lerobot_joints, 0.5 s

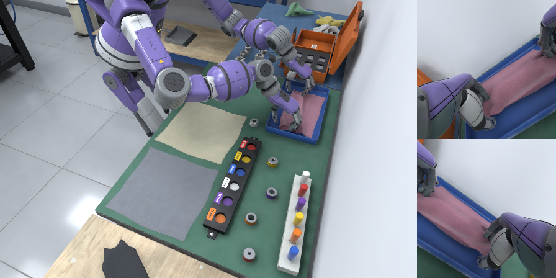R joints 77 34 -69 93 26 -67 60, 590 -119 28, 4 0 -100, 100 0 4, 41, tips 15 19 124, 21 76 125, 4 75 125, -12 76 122. L joints 59 16 -39 89 10 -75 38, 596 82 26, 4 0 -100, -100 0 -4, 41, tips 15 -19 124, 21 -75 125, 4 -75 125, -12 -75 122. Torso joints 437. Base. Camera 635 -907 731, -27 63 -73, 92 39 0
{"right_j1.pos": 76.8, "right_j2.pos": 34.3, "right_j3.pos": -68.8, "right_j4.pos": 92.5, "right_j5.pos": 25.5, "right_j6.pos": -66.6, "right_j7.pos": 60.3, "right_grip.pos": 43, "right_thumb_x.pos": 15.1, "right_thumb_y.pos": 18.8, "right_thumb_z.pos": 124.3, "right_index_x.pos": 21.3, "right_index_y.pos": 75.5, "right_index_z.pos": 125.4, "right_middle_x.pos": 3.9, "right_middle_y.pos": 75.0, "right_middle_z.pos": 125.2, "right_ring_x.pos": -12.5, "right_ring_y.pos": 75.7, "right_ring_z.pos": 121.8, "left_j1.pos": 59.3, "left_j2.pos": 15.9, "left_j3.pos": -38.7, "left_j4.pos": 88.8, "left_j5.pos": 9.6, "left_j6.pos": -74.8, "left_j7.pos": 38.0, "left_grip.pos": 43, "left_thumb_x.pos": 15.0, "left_thumb_y.pos": -18.7, "left_thumb_z.pos": 124.2, "left_index_x.pos": 20.7, "left_index_y.pos": -74.7, "left_index_z.pos": 125.4, "left_middle_x.pos": 4.3, "left_middle_y.pos": -75.5, "left_middle_z.pos": 125.3, "left_ring_x.pos": -12.2, "left_ring_y.pos": -74.8, "left_ring_z.pos": 121.7, "t1.pos": 437.0, "forward.pos": 0.0, "left.pos": 0.0, "turn_left.pos": 0.0}

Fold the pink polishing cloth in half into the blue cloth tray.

{"right_j1.pos": 76.0, "right_j2.pos": 33.8, "right_j3.pos": -68.9, "right_j4.pos": 91.3, "right_j5.pos": 24.7, "right_j6.pos": -65.4, "right_j7.pos": 60.4, "right_grip.pos": 43, "right_thumb_x.pos": 15.4, "right_thumb_y.pos": 18.9, "right_thumb_z.pos": 124.1, "right_index_x.pos": 21.3, "right_index_y.pos": 75.4, "right_index_z.pos": 125.4, "right_middle_x.pos": 3.9, "right_middle_y.pos": 74.9, "right_middle_z.pos": 125.2, "right_ring_x.pos": -12.5, "right_ring_y.pos": 75.2, "right_ring_z.pos": 121.8, "left_j1.pos": 58.9, "left_j2.pos": 15.8, "left_j3.pos": -38.9, "left_j4.pos": 87.8, "left_j5.pos": 9.2, "left_j6.pos": -73.6, "left_j7.pos": 38.1, "left_grip.pos": 44, "left_thumb_x.pos": 15.1, "left_thumb_y.pos": -18.0, "left_thumb_z.pos": 124.2, "left_index_x.pos": 20.8, "left_index_y.pos": -74.8, "left_index_z.pos": 125.4, "left_middle_x.pos": 4.3, "left_middle_y.pos": -76.0, "left_middle_z.pos": 125.3, "left_ring_x.pos": -12.7, "left_ring_y.pos": -75.7, "left_ring_z.pos": 121.7, "t1.pos": 436.9, "forward.pos": 0.0, "left.pos": 0.0, "turn_left.pos": 0.0}
